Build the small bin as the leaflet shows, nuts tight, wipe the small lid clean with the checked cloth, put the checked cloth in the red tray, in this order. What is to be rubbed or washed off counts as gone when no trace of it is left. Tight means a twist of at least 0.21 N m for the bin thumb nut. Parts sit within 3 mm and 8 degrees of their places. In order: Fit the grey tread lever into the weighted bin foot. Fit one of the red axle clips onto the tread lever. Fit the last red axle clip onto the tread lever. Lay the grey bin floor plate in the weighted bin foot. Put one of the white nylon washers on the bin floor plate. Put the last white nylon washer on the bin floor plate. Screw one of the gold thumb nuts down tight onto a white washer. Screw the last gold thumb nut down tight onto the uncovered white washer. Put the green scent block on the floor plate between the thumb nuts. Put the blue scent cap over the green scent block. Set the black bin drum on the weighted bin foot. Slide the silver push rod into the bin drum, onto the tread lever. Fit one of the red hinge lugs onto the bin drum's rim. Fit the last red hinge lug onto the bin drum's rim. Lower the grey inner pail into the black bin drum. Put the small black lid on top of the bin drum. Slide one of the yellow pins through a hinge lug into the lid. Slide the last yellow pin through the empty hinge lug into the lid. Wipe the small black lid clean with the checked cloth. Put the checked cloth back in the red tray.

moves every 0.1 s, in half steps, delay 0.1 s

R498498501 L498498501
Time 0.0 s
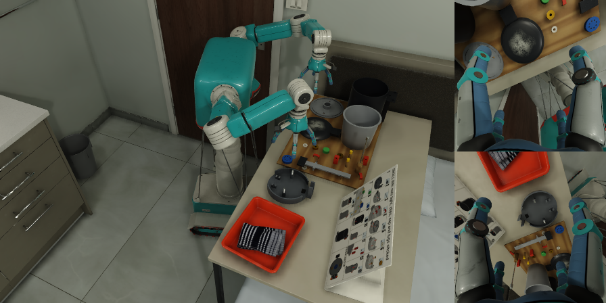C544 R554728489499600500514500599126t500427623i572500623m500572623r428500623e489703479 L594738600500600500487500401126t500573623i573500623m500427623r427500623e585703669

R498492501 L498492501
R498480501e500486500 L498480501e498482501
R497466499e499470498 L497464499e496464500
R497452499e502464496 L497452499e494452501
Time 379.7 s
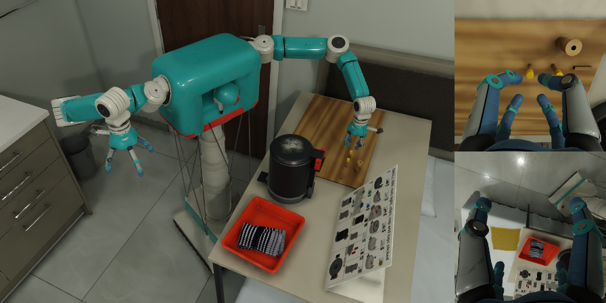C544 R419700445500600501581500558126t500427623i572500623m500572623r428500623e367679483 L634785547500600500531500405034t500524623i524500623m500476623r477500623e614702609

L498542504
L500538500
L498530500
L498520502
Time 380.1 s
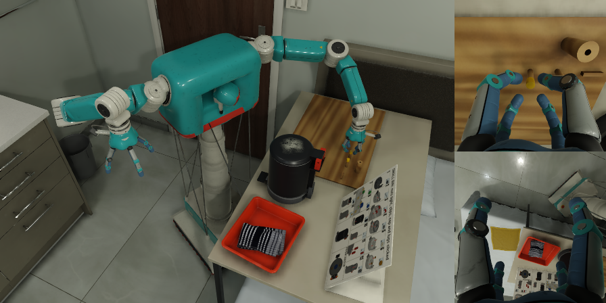C544 R419700445500600501581500558126t500427623i572500623m500572623r428500623e367679483 L634794547500600500531500405034t500524623i524500623m500476623r477500623e614707608

L500510502
hold
hold
Lt500496500i496500500m500504500r504500500
Lt500495500i495500500m500505500r505500500
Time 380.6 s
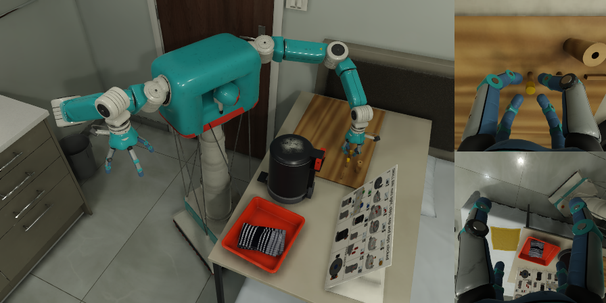C544 R419700445500600501581500558126t500427623i572500623m500572623r428500623e367679483 L634797547500600500531500405034t500524623i524500623m500476623r477500623e613709607

Lt500495500i495500500
Lt500495500i495500500m500505500r505500500
Lt500495500i495500500m500505500r505500500
Lt500495500i495500500m500505500r505500500
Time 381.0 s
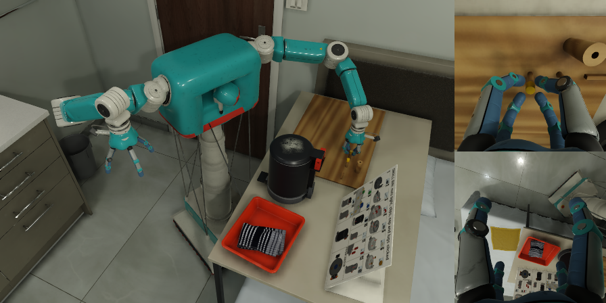C544 R419700445500600501581500558126t500427623i572500623m500572623r428500623e367679483 L634797547500600500531500405022t500517623i518500623m500482623r482500623e613709607

Lt500495500i494500500m500505500r505500500
Lt500495500i494500500m500505500r505500500
Lt500495500i494500500m500505500r505500500
Lt500498500i494500500m500506500r505500500
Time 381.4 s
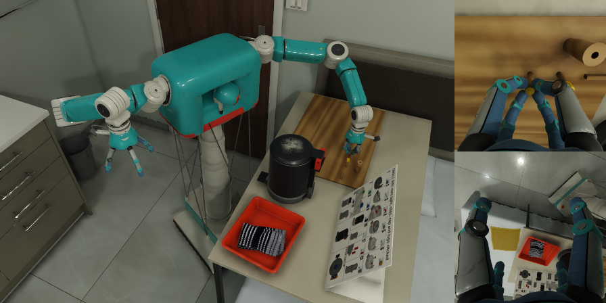C544 R419700445500600501581500558126t500427623i572500623m500572623r428500623e367679483 L634797547500600500531500405012t500512624i513500624m500487624r487500623e613709607

Lt500496498i494500497m500505498r505500498
Lt500490494i486500491m500513492r513500492
Lt500484490i478500485m500521486r521500486
Lt500484490i477500484m500523485r522500485
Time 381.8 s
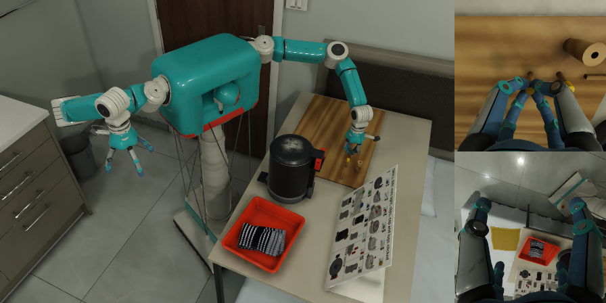C544 R419700445500600501581500558126t500427623i572500623m500572623r428500623e367679483 L634797547500600500531500405009t500510623i511500624m500488623r489500623e613709607

hold
hold
L498466502
L498434502498502502500e504462516
L496424500488500505500e503454532
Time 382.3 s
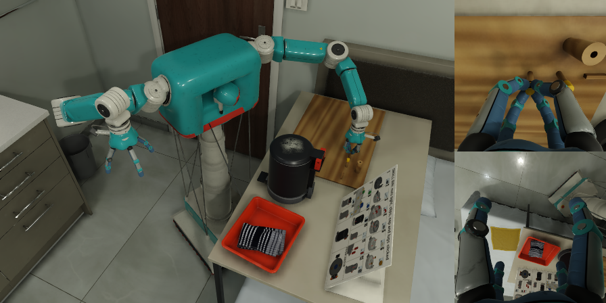C544 R419700445500600501581500558126t500427623i572500623m500572623r428500623e367679483 L634794547500600500531500405008t500510623i511500623m500489623r489500623e614707608

L489432495475500512500
L472438485460498520500
L457440474448498525500
L444438463442498528500
